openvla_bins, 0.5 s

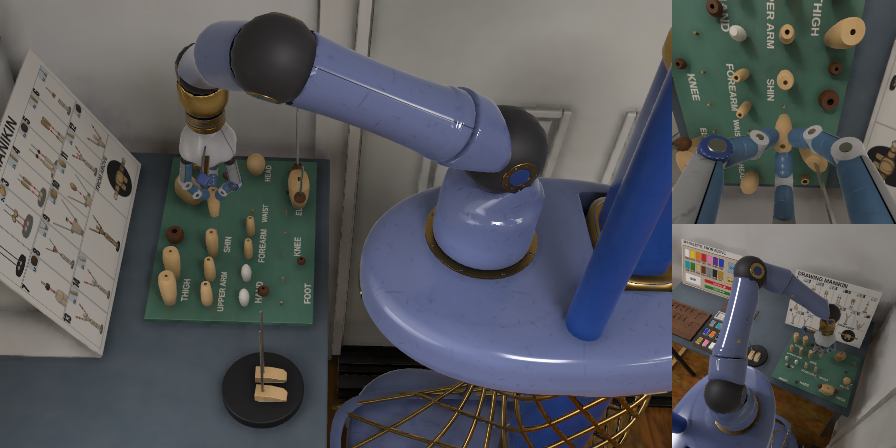R -203 -57 1428, -5 66 75, -88 -38 28, 12, tips 0 -14 146, 11 7 146, -13 8 146. Base. Camera 1160, 5 -66 -75

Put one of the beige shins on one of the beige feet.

151 146 47 129 108 105 0 128 128 128 128 128 128 128 128 128 128 128 128
